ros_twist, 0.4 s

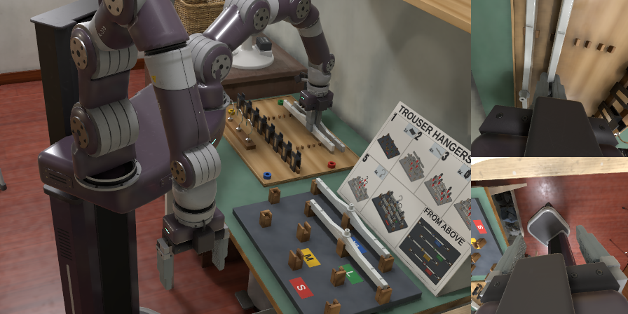R 310 -277 212, 0 0 -100, -52 -85 0, 94. L 208 642 39, 0 0 -100, -63 -78 0, 10. Base. Camera 693 -936 931, -36 76 -53, 89 46 6

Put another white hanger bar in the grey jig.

right_twist: {linear: {x: 0.000, y: -0.001, z: 0.000}, angular: {x: 0.00, y: 0.00, z: 0.00}}
right_gripper: {position: 0.094}
left_twist: {linear: {x: 0.058, y: -0.157, z: 0.115}, angular: {x: 0.00, y: 0.00, z: 0.00}}
left_gripper: {position: 0.000}
cmd_vel: {linear: {x: 0.000, y: 0.000}, angular: {z: 0.000}}
